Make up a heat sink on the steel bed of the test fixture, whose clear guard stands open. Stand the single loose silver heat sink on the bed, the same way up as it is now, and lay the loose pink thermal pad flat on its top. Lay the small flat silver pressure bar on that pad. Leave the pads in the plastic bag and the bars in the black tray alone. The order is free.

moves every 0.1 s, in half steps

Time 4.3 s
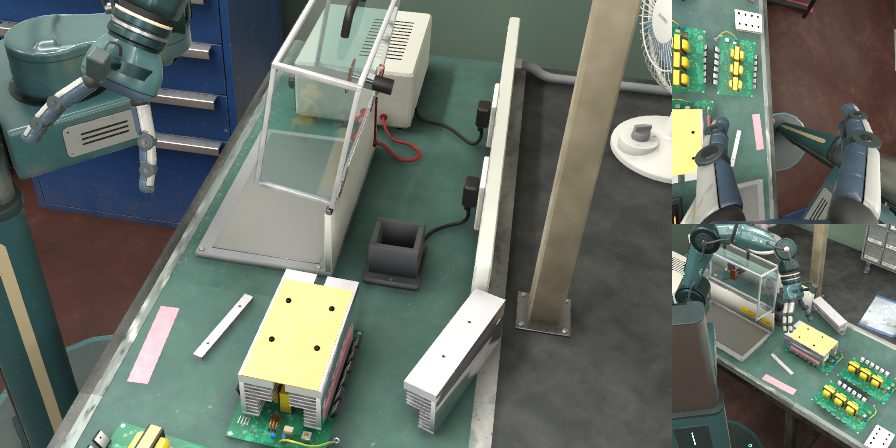C539 R435621426460582460409466522106t500437622i510562623m490562623e440565503

Rt500501500i500499500m500499500
R508506498504496499500t500509500i500491500m500491500
R521514493510488499500t500512500i500488500m500488500
R542524487520476496500t500511499i500489499m500489499
R565536480529464493500t500508499i500490499m500490499
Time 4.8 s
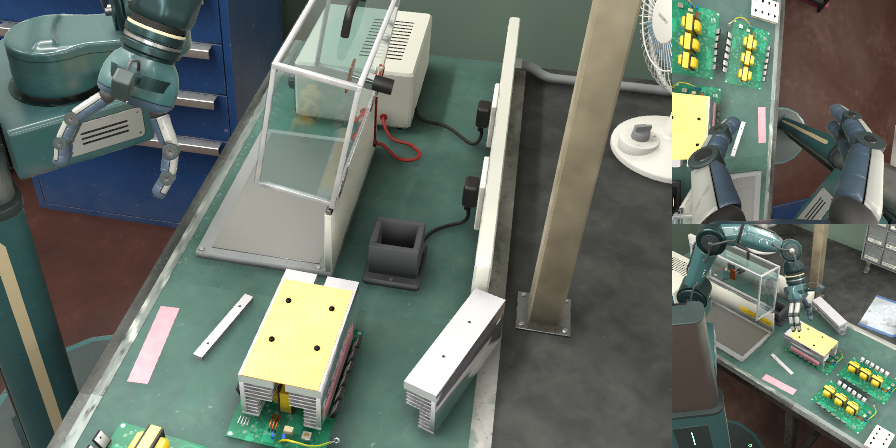C539 R442625424466587464406466506086t500449622i510549623m490549623e442566499

R580546475535452491500t500506500i500496500m500496500
R591550476536444487500i500499500m500499500
R594548479534440483500t500505502i500492501m500492501
R595544483531436480500t500498500i500497500m500497500
R594540487528436476500t500501500
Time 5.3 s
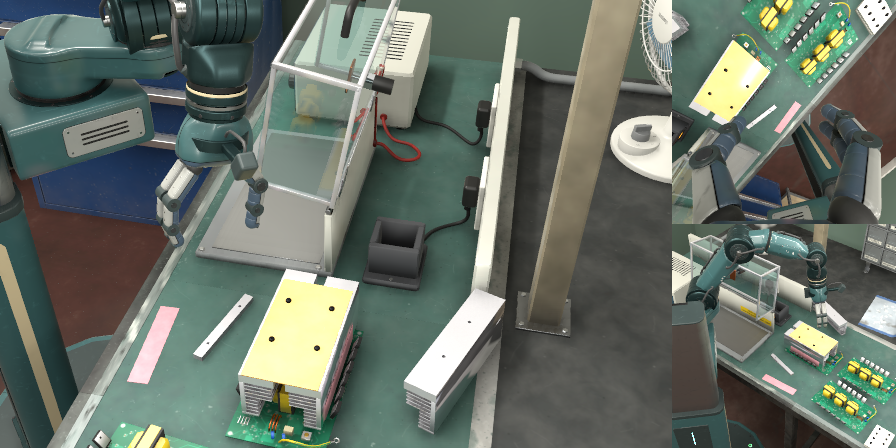C539 R468638418494599484416486447074t500453623i510542624m490542624e448573481

R593536489524436476500t500511499i500492500m500492500
R590530493521436472500t500502499i500501500m500501500
R589526497518436469500
R586522500513436467500
R582518501509436463500
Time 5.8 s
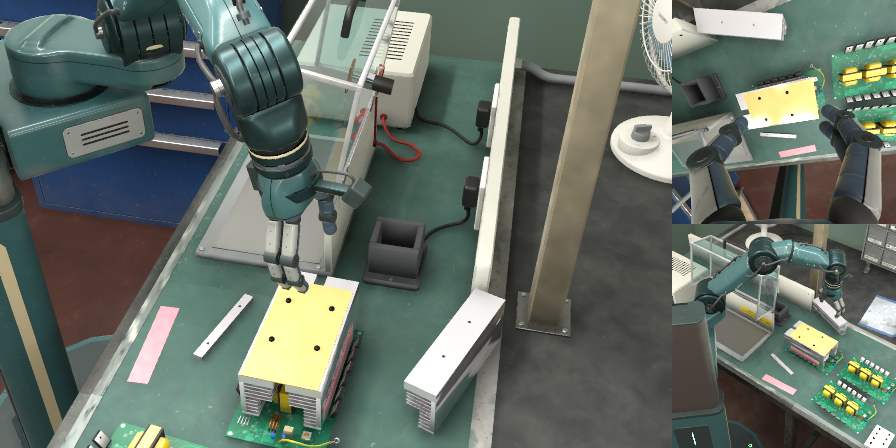C539 R494646417523597506463515408073t500456622i510543624m490543624e454582465

R579514504506438460500
R578510507504440459500
R572506509501442456500
R568504510498444453500
R563498514494446449500
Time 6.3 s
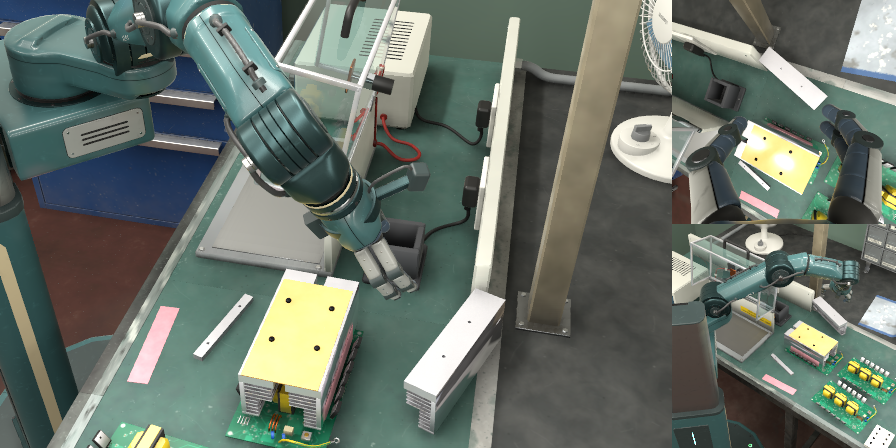C539 R515648419549582528524518405073t500455622i510543623m490543623e458593454

R559494515492448448500
R551492515490454449500
R543492516489462451500
R531492513489470459500
R520492510493480471500
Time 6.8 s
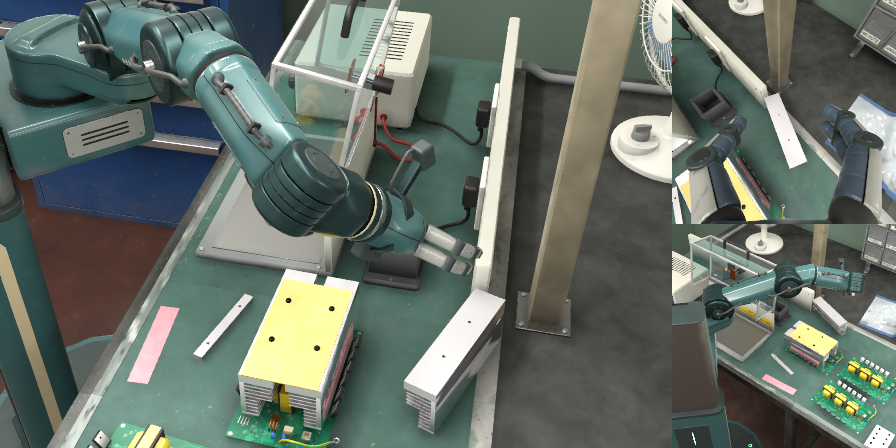C539 R527646423567561543560491421073t500455622i510543623m490543623e460603447

R511494507496490482500
hold
hold
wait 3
R497498503
R497498505
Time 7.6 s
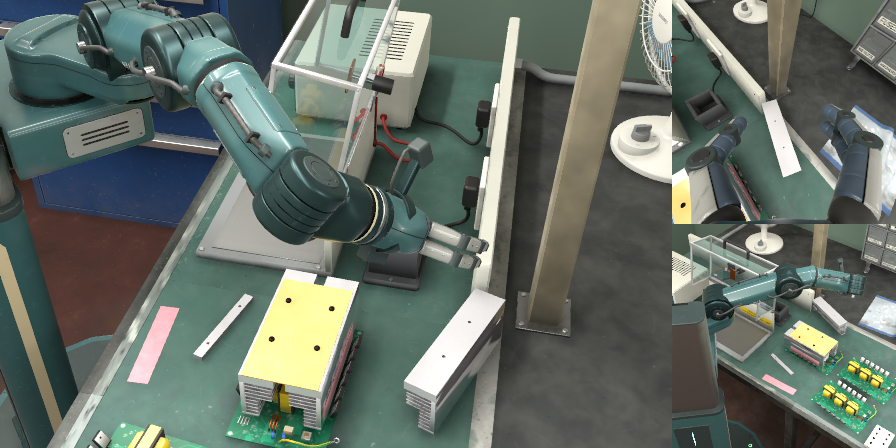C539 R528646423569558544561487422073t500455622i510543623m490543623e460604447

hold
hold
hold
R499504503
R499514503e501524497
R499528503e502538499
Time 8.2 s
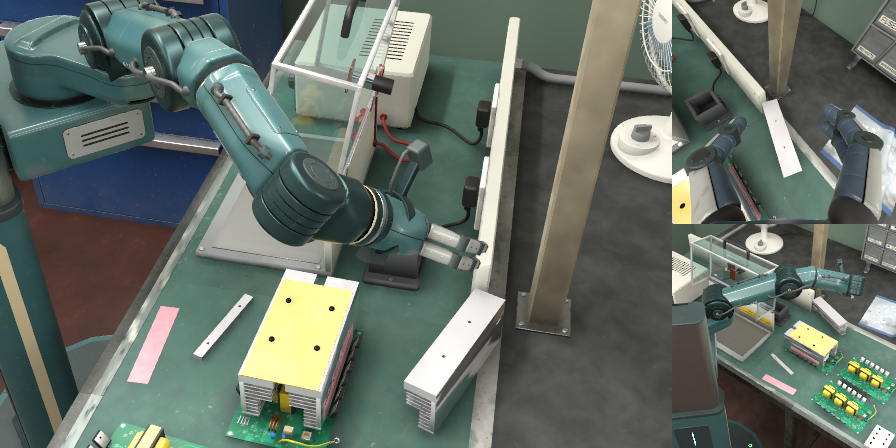C539 R528647423568558544562487422073t500455622i510543623m490543623e460606447

R499538503e501544497
R499548503e501546497
R499548503e501546497
R499540503e499542498
R498540501e499544498
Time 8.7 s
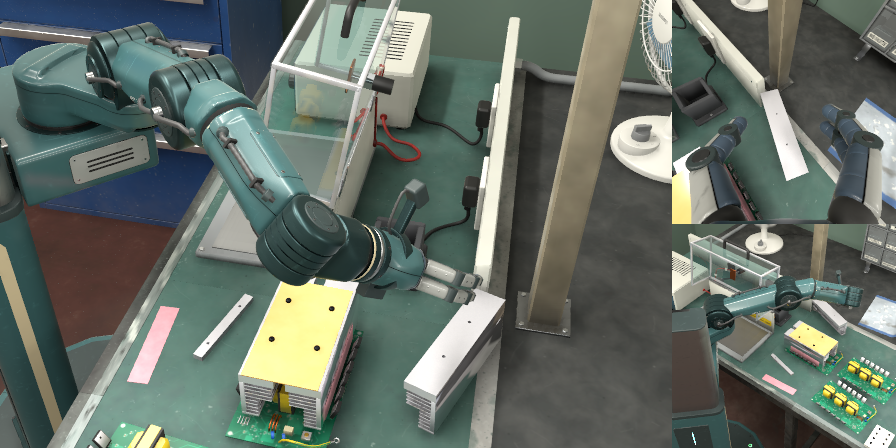C539 R528660423568558544562487422073t500455622i510543623m490543623e460618447

R498540501e499544498
R499540503e499544498
R499540503e499544498
R499542503e499546498
R499542503e499546498
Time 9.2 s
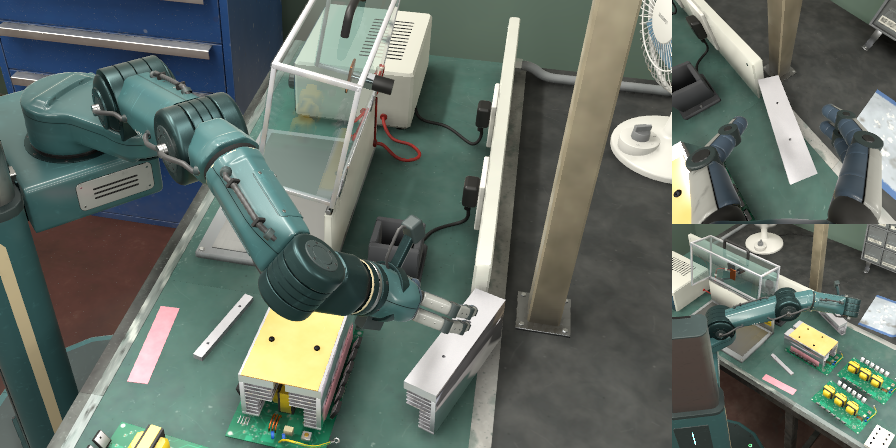C539 R528672423568558544562487422073t500455622i510543623m490543623e460630447

R499536503e500544500
R499524503e500536500
hold
hold
hold
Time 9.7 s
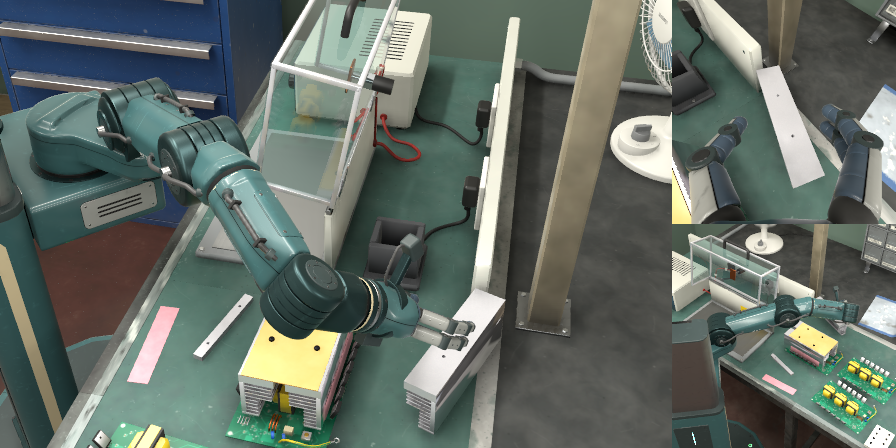C539 R528677423569558544561487422073t500455622i510543623m490543623e460637447

hold
hold
R506512506t500502500i500498500m500498500
R516524510t500506500i500496500m500496500
R528538514t500502500i500498500m500498500
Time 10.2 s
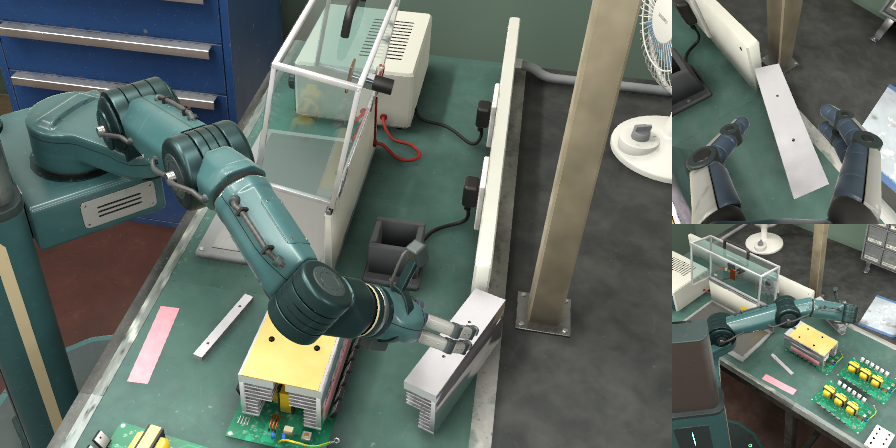C539 R531681424568558544562487422068t500459622i510541623m490541623e461638447

R535548516t500508500i500494500m500494500
R528550514t500498500i500500499m500500499
R514548510t500498500i500501500m500501500
R505542509
R502532506
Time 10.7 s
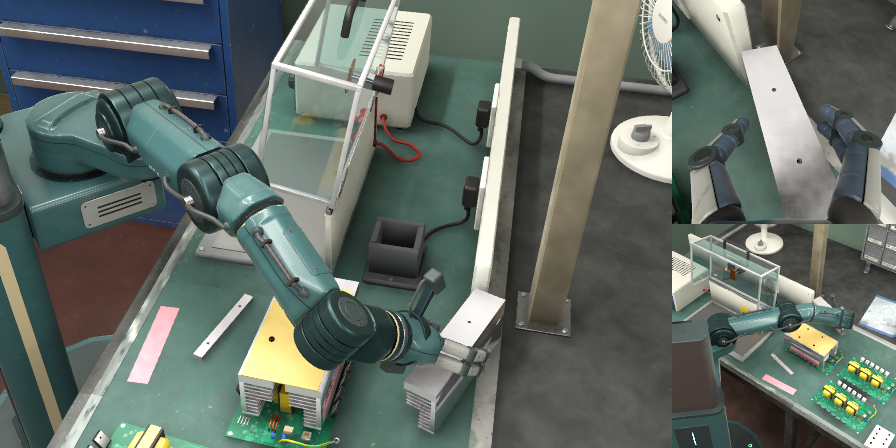C539 R536694427568558545562487422068t500458622i510541623m490541623e465647448

R501516504
R499504503
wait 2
Rt500504500i500496500m500496500
Rt500512500i500489500m500489500
Ri500489500m500489500
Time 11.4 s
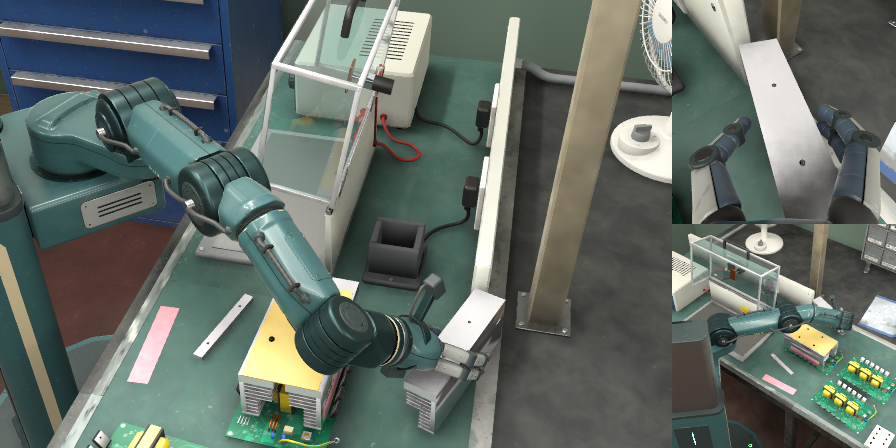C539 R536695427568558544562487422061t500462622i510537623m490537623e465648448

Rt500508500i500488500m500488500
Rt500509500i500489500m500503500
Rt500505499i500496499m500496499
Rt500517495i500490497m500486497
Rt500528489i500480494m500474493
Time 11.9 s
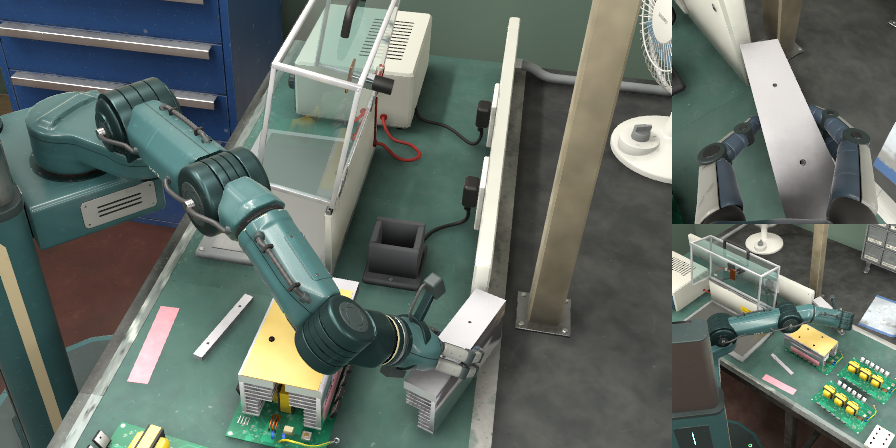C539 R536695427568558544562487422042t500472622i510527623m490529623e465648448

Rt500530487i500477492m500475492
Rt500533486i500474491m500472491
Ri500474491
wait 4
R499498498
hold
hold
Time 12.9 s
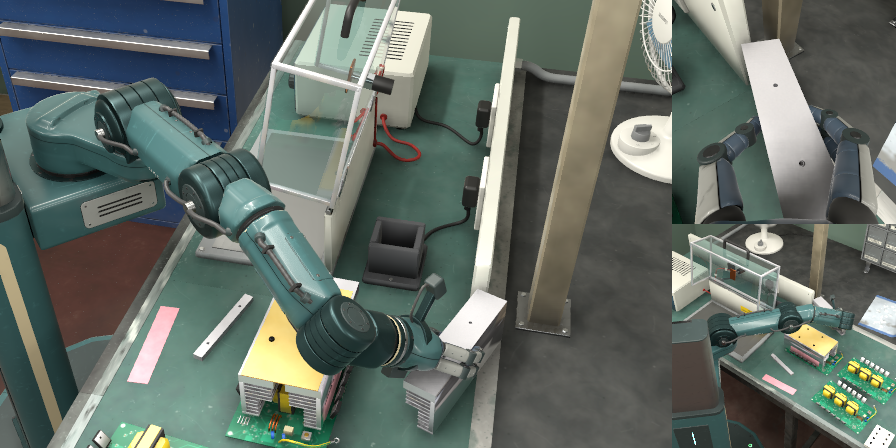C539 R537695427568558545562487423039t500473621i510526623m490527622e465649447

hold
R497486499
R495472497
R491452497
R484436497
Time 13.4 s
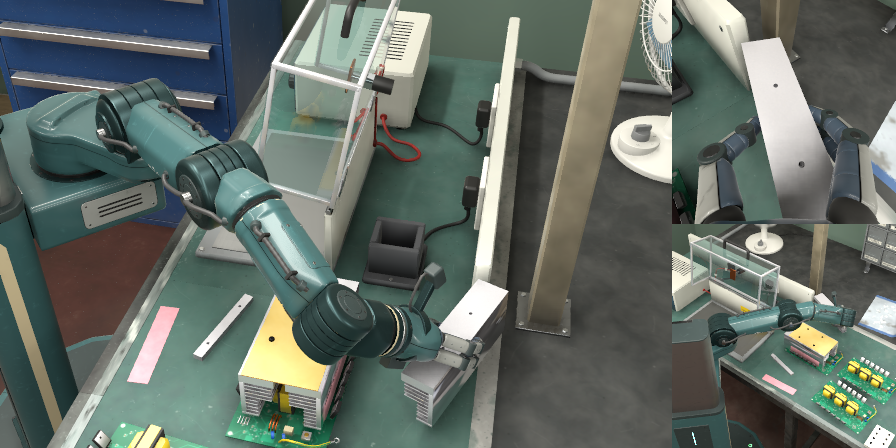C539 R536688426568558544561487422039t500473621i510526623m490527622e464645447

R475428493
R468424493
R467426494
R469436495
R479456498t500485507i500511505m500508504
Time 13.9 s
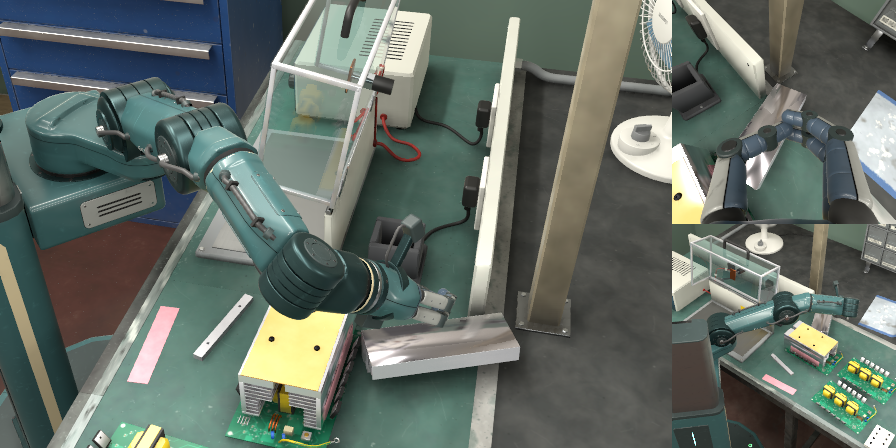C539 R528670424569558544561486422000t500501611i510505616m490505616e460633448

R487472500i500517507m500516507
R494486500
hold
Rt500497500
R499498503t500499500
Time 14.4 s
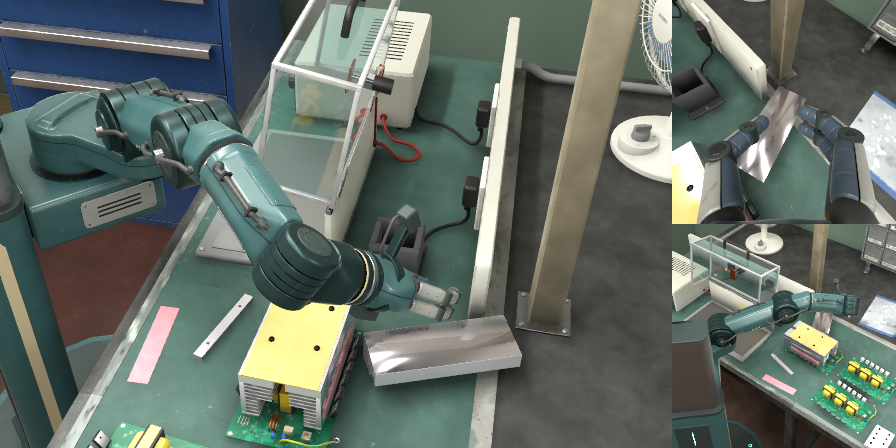C539 R527667424568558544562487422029t500478622i510521623m490521623e458631448

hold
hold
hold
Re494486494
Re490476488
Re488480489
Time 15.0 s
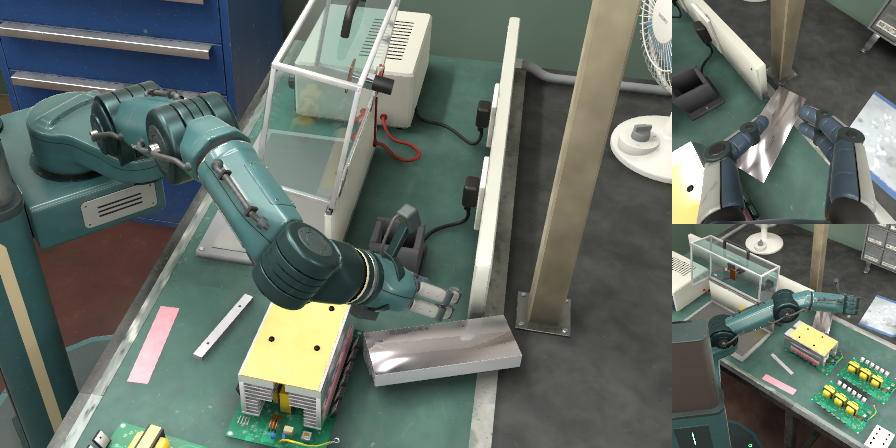C539 R527667424568558544561487422029t500477622i510521623m490521623e457628447

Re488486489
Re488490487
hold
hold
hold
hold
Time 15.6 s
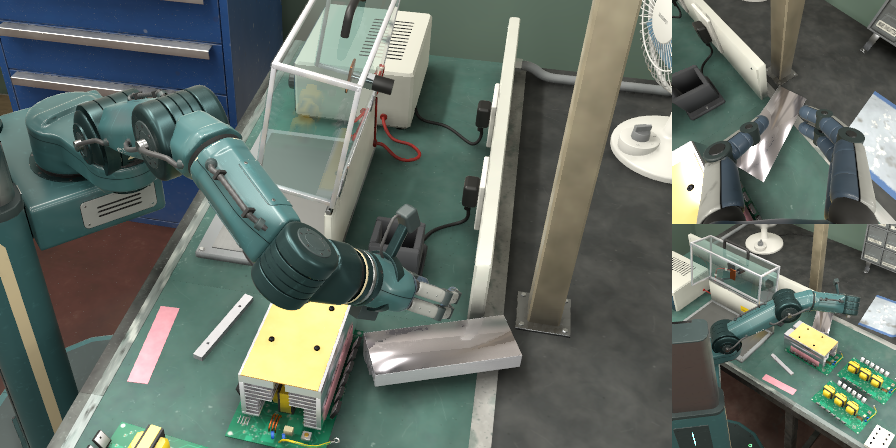C539 R527667424568558544562487422029t500477622i510521623m490521623e455626445

R499508503e499508498
R499522503e499524498
R499536503e499538498
R501546502e499544498
R501546502e501544497
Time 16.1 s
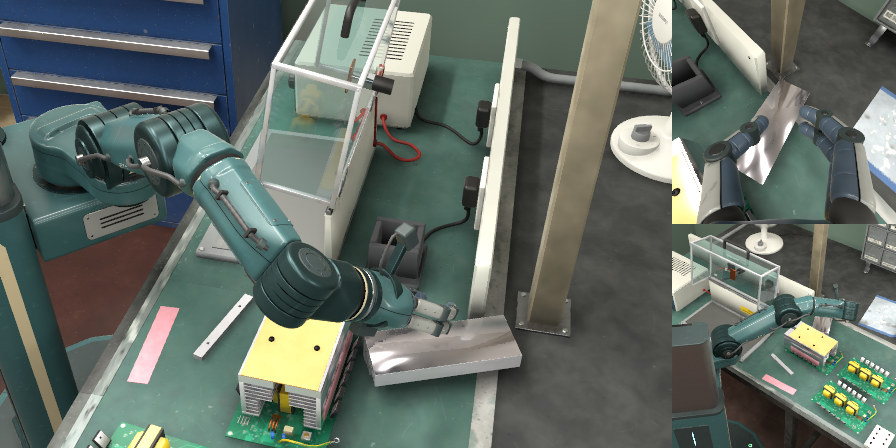C539 R527675424568558544562487422029t500477622i510521623m490521623e455632445

R499540503e500542500
R499532503e500540500
R499518503e500530500
hold
hold
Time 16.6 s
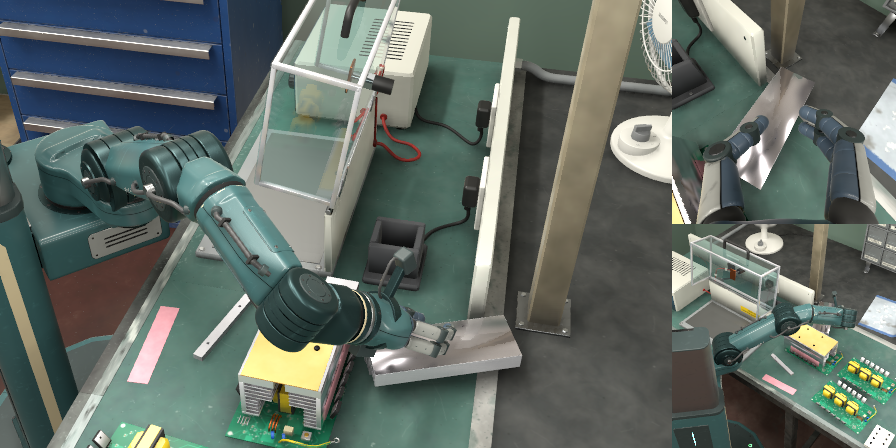C539 R527682424568558544562487422029t500477622i510521623m490521623e455641445

hold
hold
Rt500499500i500501500m500501500
R499500504499504503500t500491500i500510500m500510500
R502502506498508507500t500482500i500518500m500518500
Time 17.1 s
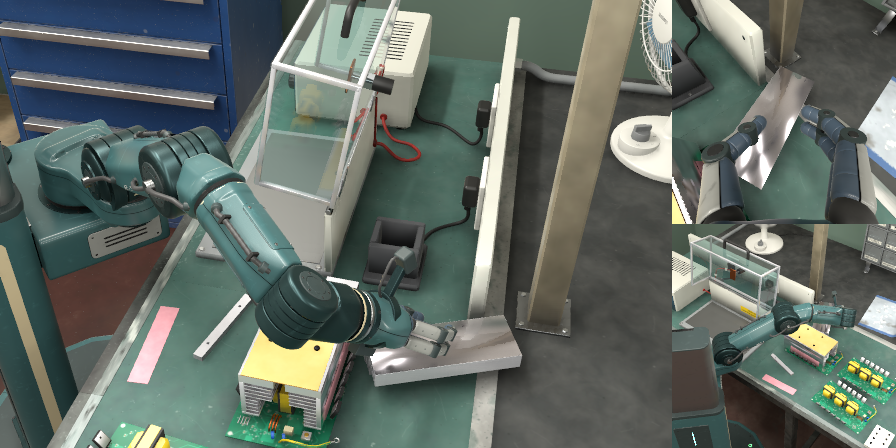C539 R527682424569559543560487421039t500473622i510526623m490526623e455640446

R506504511497514511500t500476500i500524500m500525500
R507508515494520514500t500476500i500526500m500527500
R505508517493524519500t500483500
R508508518493526519500t500489499
R510510518493526519500
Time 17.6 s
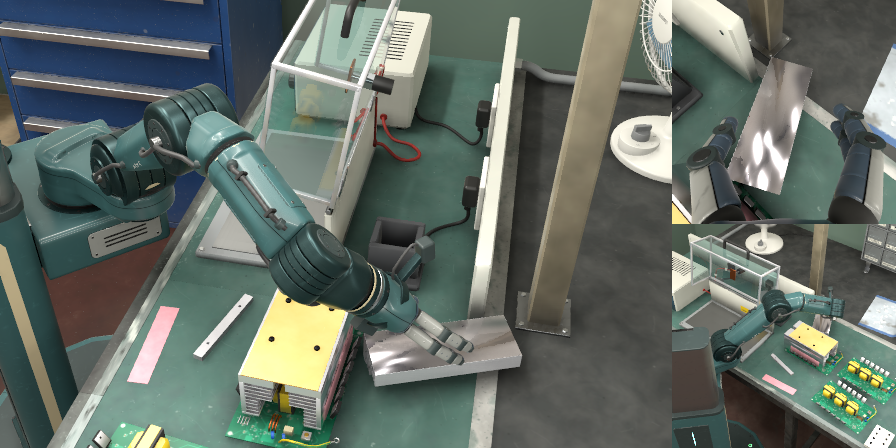C539 R529685427566571526544492411095t500445622i510554623m490555623e456631455

R510510518494526521500
R510510518494526521500t500499500i500501500
R510510518494526521500
R509508516493524519500
R507506515493522517500
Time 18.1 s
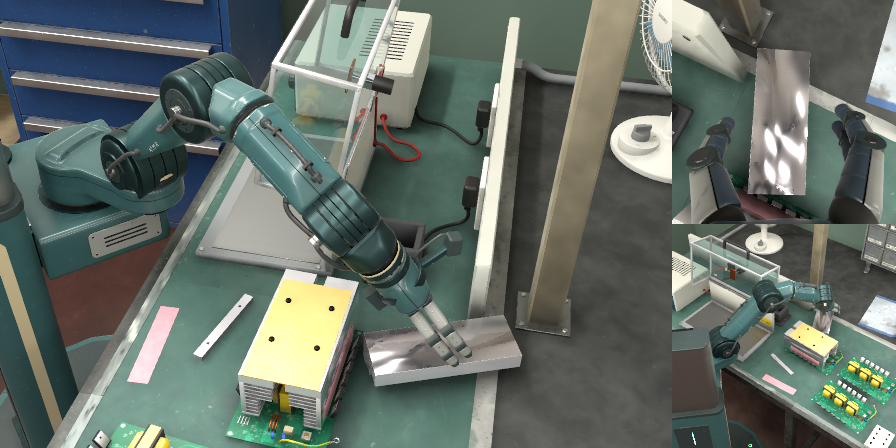C539 R532688431555583507523493403098t500443622i510556623m490556623e460626465

R504504511495518512500
R502502508499512509500
hold
hold
R498500501498500501500
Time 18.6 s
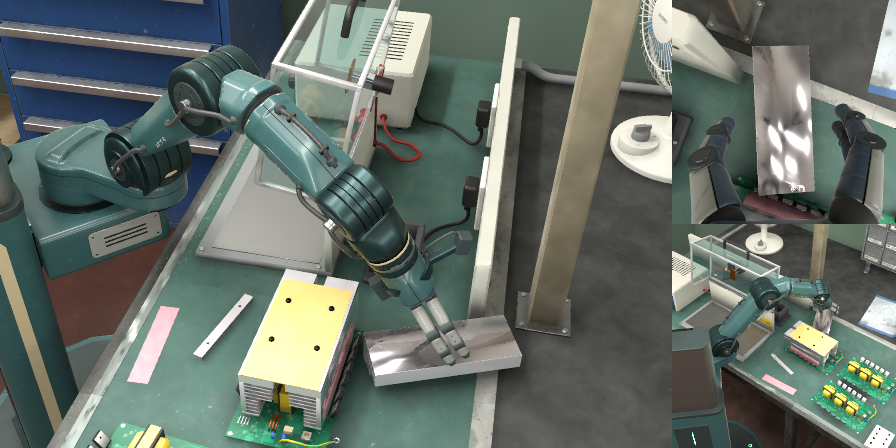C539 R532689432551586502516493402098t500443622i510556623m490556623e462626469

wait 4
R499500503
R499500504
hold
hold
R498498501
hold
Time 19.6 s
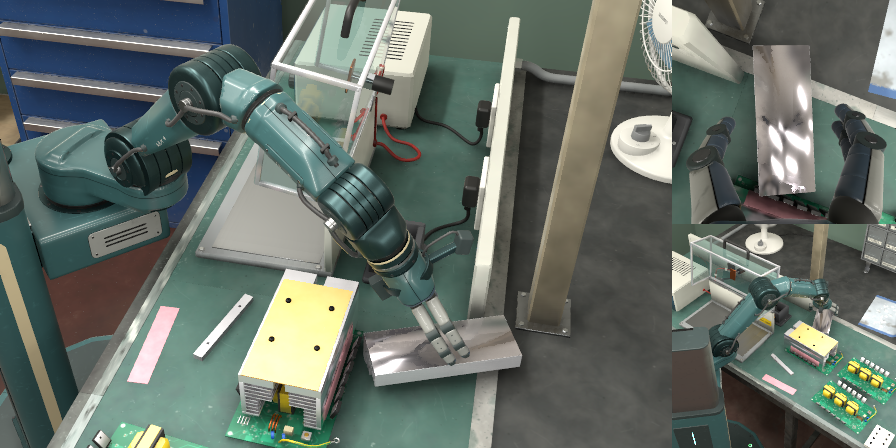C539 R532689432550586501516492402098t500443622i510556623m490556623e462626469

R498506501t500502500m500499500
R498518501t500511502i500492502m500492502
R498530501t500504500i500497500m500497500
R498540501502500499500t500508501i500494501m500494501
R498540501t500520500i500484501m500484501
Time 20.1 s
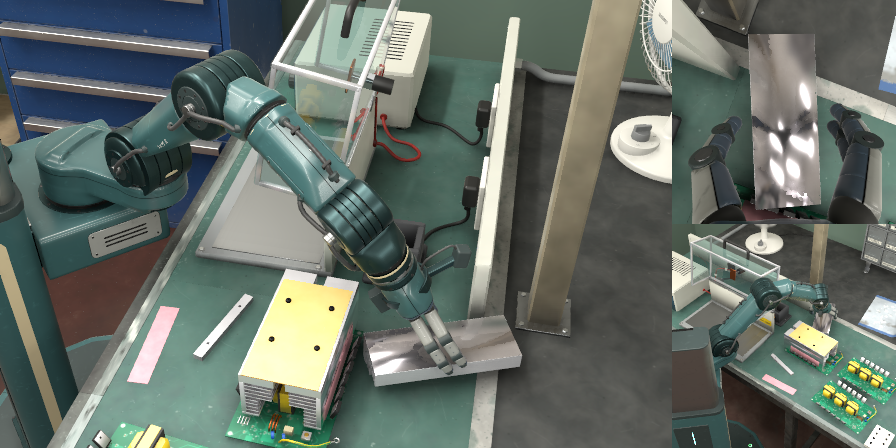C539 R532696432550586502516493402086t500450623i510551624m490551624e463628468

R498532501500500500500t500501500i500498500m500498500
R499520503t500510500i500491500m500491500
R499510503t500487498i500508498m500509498
Rt500490498m500508498
Rt500489498i500509498m500509498
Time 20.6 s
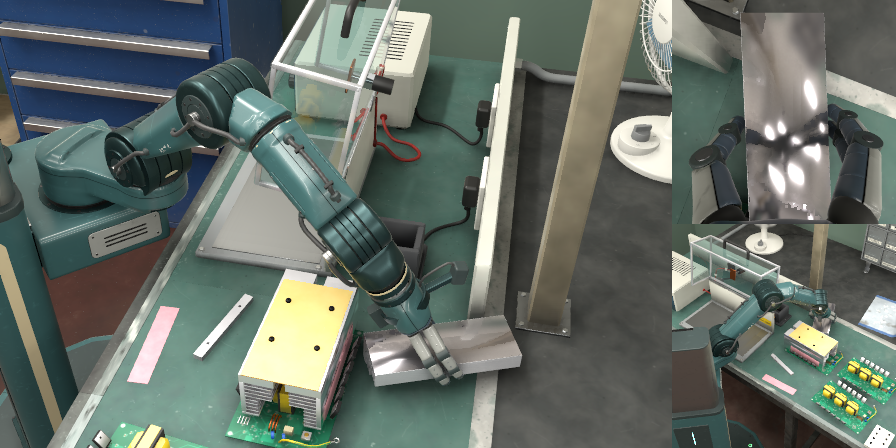C539 R532701432550586502516493402083t500451623i510549624m490549624e464629467

R498498501t500496499i500503499m500503499
Rt500499500
hold
hold
R500496500
hold
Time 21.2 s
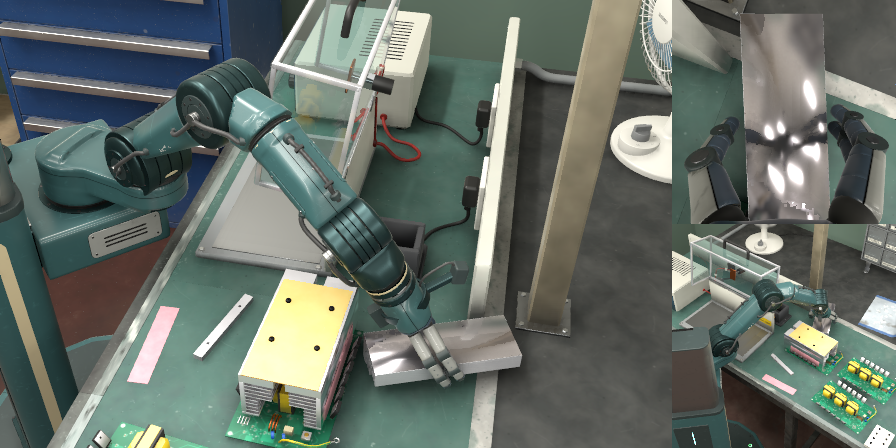C539 R532701432550586502516493402090t500447622i510552623m490552623e464629467

R498498501
hold
Rt500505500i500495500m500495500
Rt500513500i500487500m500487500
Ri500487500m500487500
Ri500494500m500494500
Rt500502500i500500501m500500501
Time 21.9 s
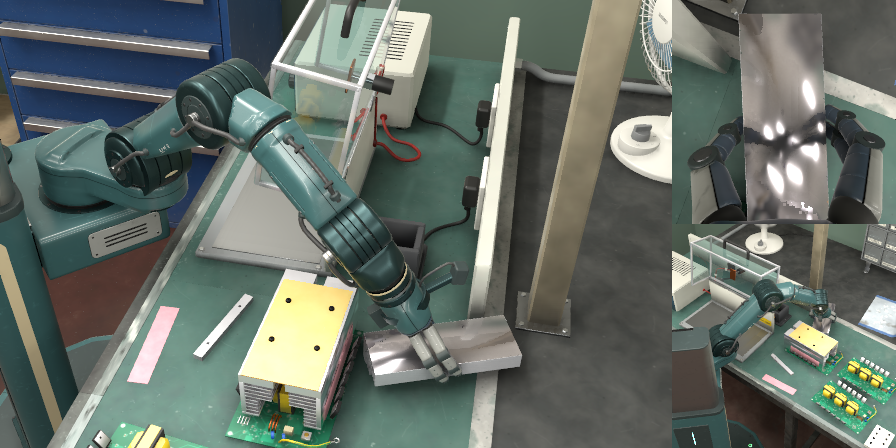C539 R532701432550586502516493402070t500458622i510543623m490542623e464629467

Rt500506501i500489500m500489500
Rt500520499i500477498m500477498
Rt500531494i500469495m500469495
Rt500532494i500472496m500472496
Rt500536491i500469494m500469494
hold
Rt500532493i500471495m500471495
Rt500529495i500473496m500473496
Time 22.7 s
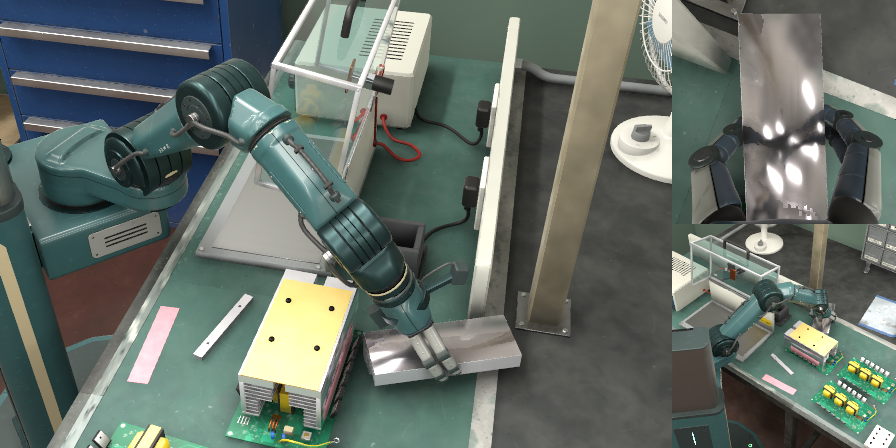C539 R532701432550586502516493401067t500459622i510540623m490540623e464629467

Rt500531494i500471495m500472495
R499492503t500534492i500469494m500469494
R501484502t500535492
R501472497
R501468496
R501468496
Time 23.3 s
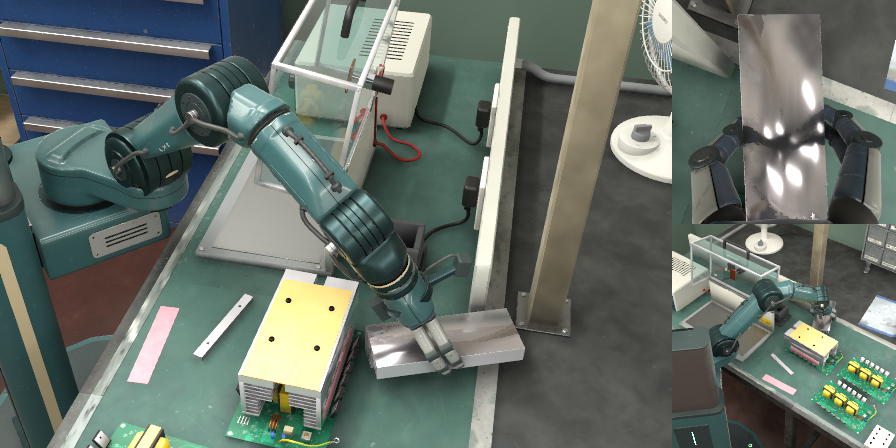C539 R533696431550587502516493402066t500459622i510540623m490539623e464628467

R501472496
R499482498
hold
hold
R496496501
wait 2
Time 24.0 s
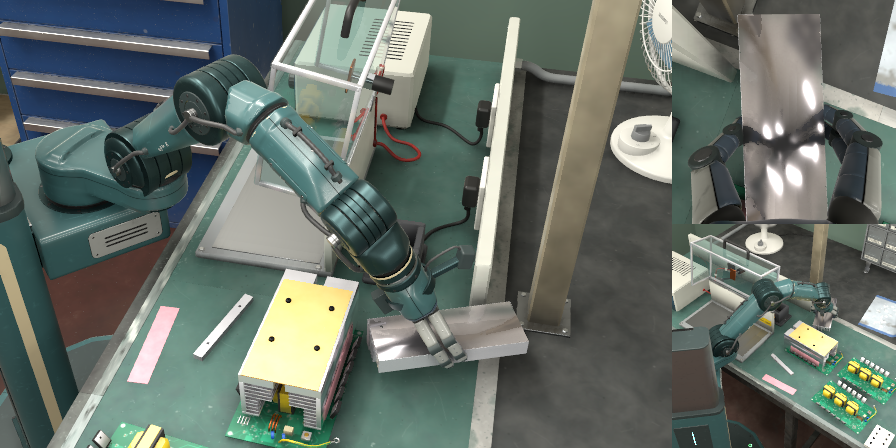C539 R533693431550586502516493402066t500459622i510540623m490539623e463628467

hold
Re509510510
Re514516517
R499496503e513518515
Re511518513
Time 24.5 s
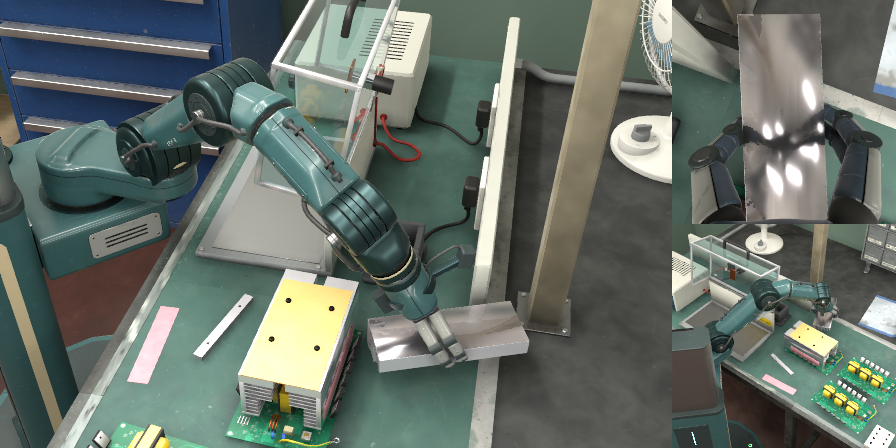C539 R533693431550586502516493402066t500459622i510540623m490539623e465631470

Re510520512
Re507520510
Re507524510
R496492501e507524508
R496480501
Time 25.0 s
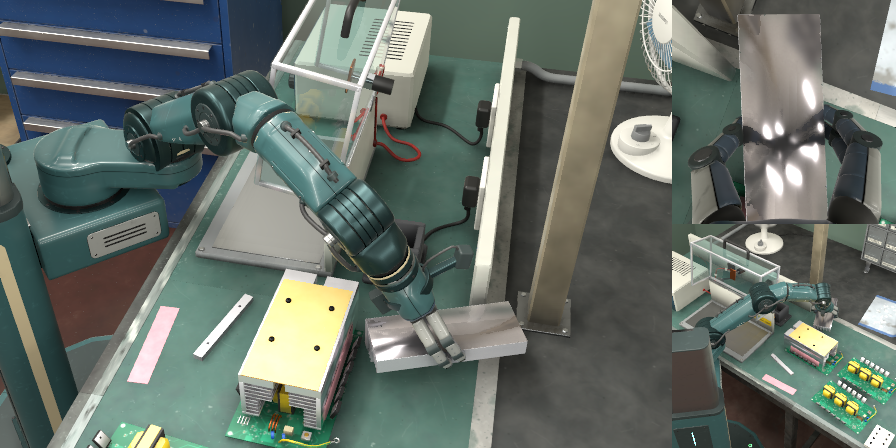C539 R532692430550586502516493401066t500459622i510540623m490539623e467636473

R500464500
R496440495
R489424491
R472422484
R450432480502498499500
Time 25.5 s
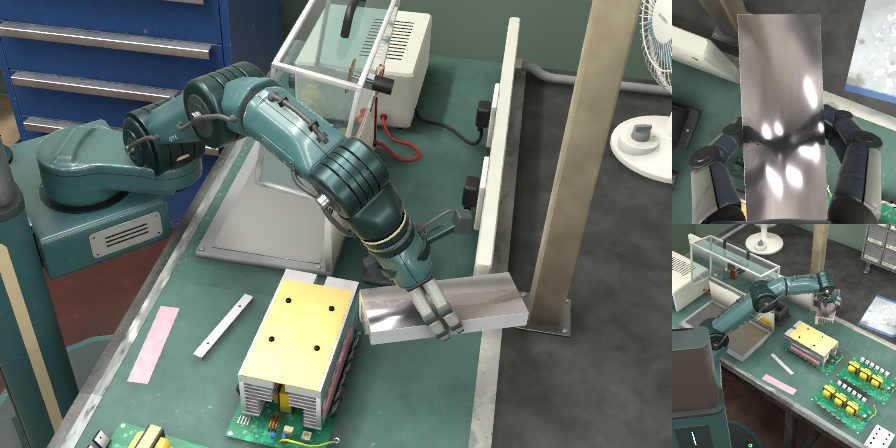C539 R529676427550587502516493402066t500459622i510540623m490539623e465633472

R424460478504498501500
R404486476505498503500
R397496480507496502500
R397498484507494502500
R395500491507494502500
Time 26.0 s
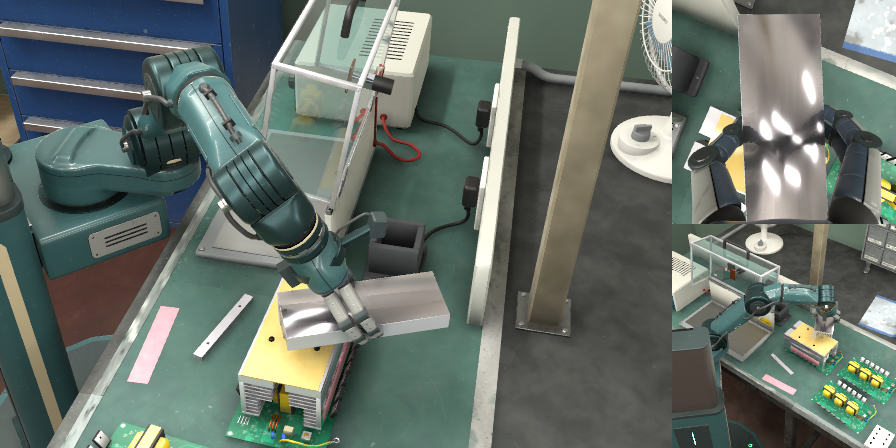C539 R503673422549587508520498402066t500459622i510540623m490539623e453626470

R394500502507496502500
R395498512508496504500
R397496518508494504500
R397498520509494503500
R397498524509494503500
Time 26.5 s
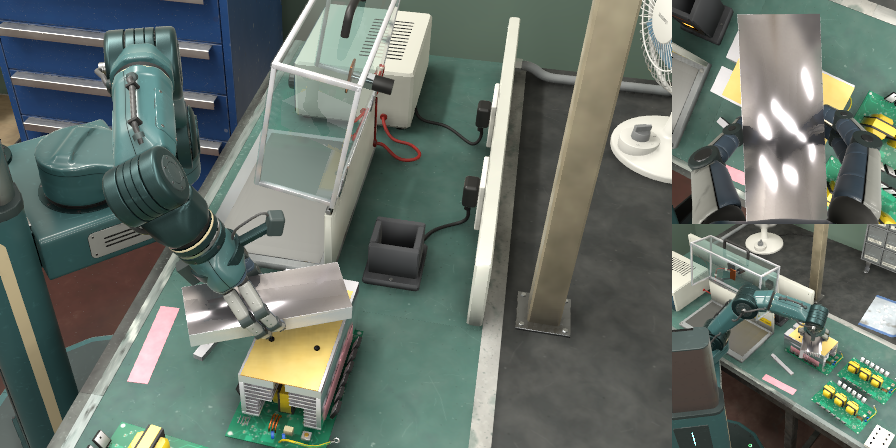C539 R474673426546587517524506403066t500459622i510540623m490539623e440620473

R397498526509492503500
R401500531509492503500
R412506547510492505500
R429510567512492505500
R454514586512492505500
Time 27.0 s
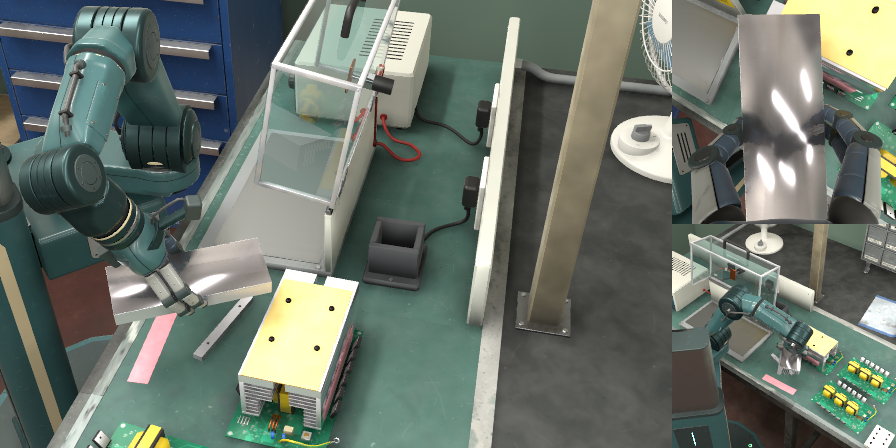C539 R451675439543586527530515406066t500459622i510540623m490539623e432616479

R476520598513492507500
R492522601513492507500
R498522601512492505500
R499522603512492505500
R499522603512492505500
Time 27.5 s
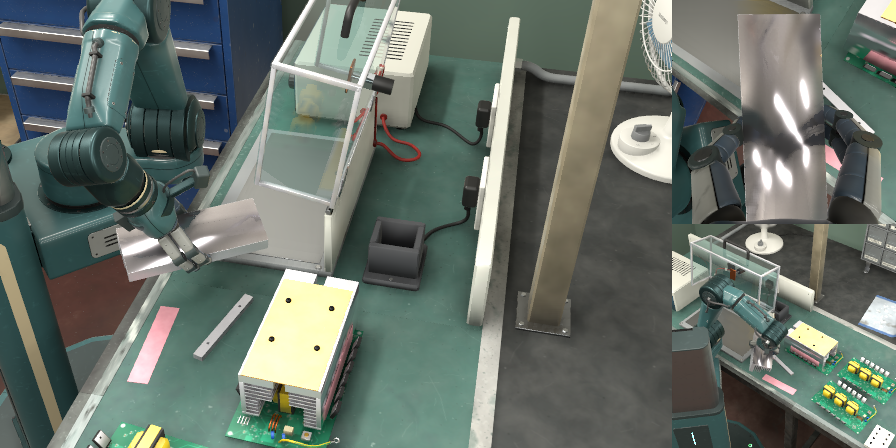C539 R449682467537584539536526410066t500459622i510540623m490539623e433612496

R503520602511492503500
R509518600509492503500
R514518598509494503500
R520516596508494504500
R527514592507494502500
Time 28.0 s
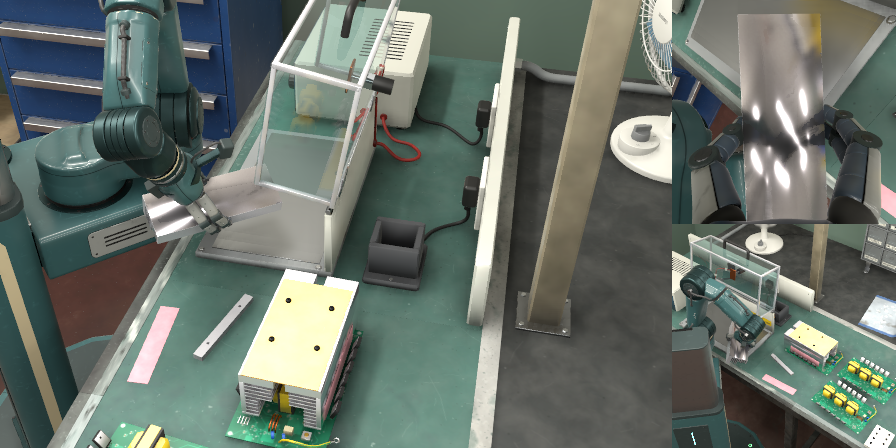C539 R454687494532582547540533414066t500459622i510540623m490539623e434609514

R534512588
R538510587504498501500e479502561
R539508584505498503500e473502555
R539508584e473502546
R540508582502498499500e473502540
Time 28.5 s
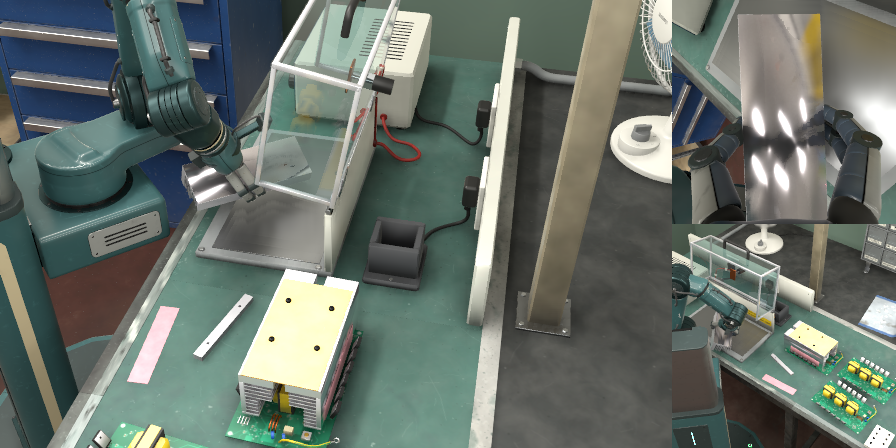C539 R465691518530581550541536416066t500459622i510540623m490539623e429609530

R538506580504498499500e479502532
R536504573e484502524
R527504552503500501500e488504516
R517502533
R509498514
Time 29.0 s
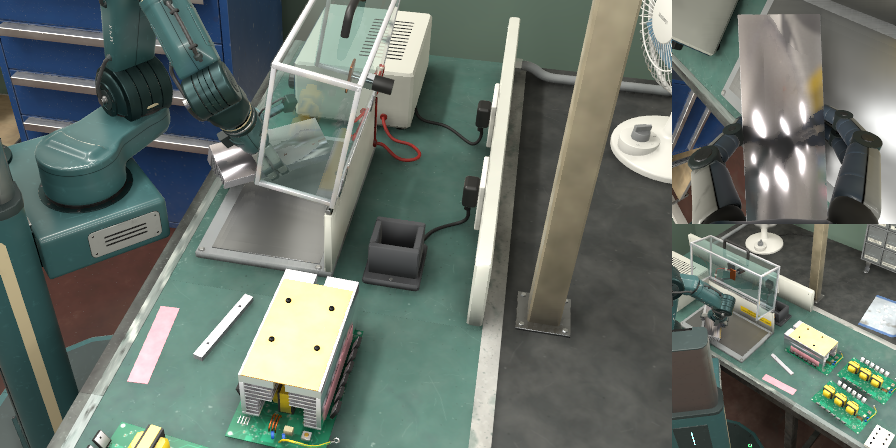C539 R472693534530581551542537417066t500459622i510540623m490539623e425610536

hold
hold
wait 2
R501498497
R503498495
hold
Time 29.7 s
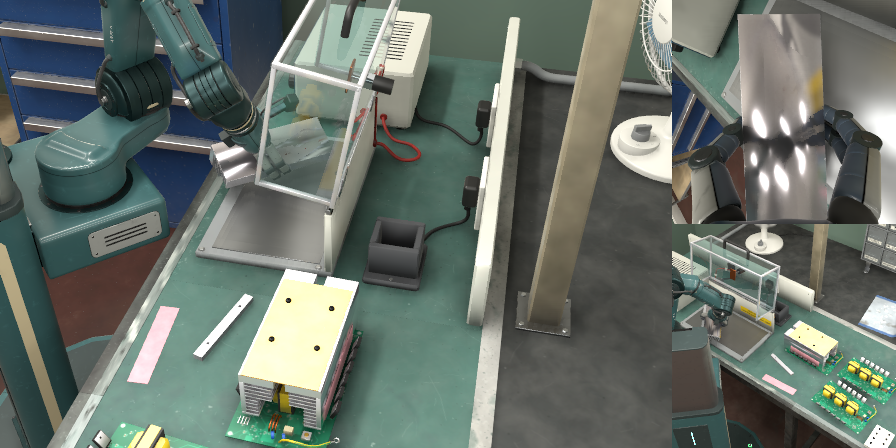C539 R473693534530581551542537417066t500459622i510540623m490539623e425610536

hold
R499500496
R499510496502500499500
R499518496
R499520496503500501500
